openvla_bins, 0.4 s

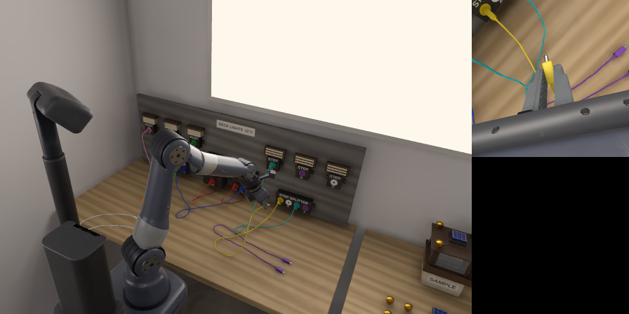R 113 192 1419, 38 67 64, 50 44 -74, 12. Base. Camera 1037, 4 -87 -49

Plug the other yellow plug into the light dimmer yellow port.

105 100 210 131 67 94 0 128 128 128
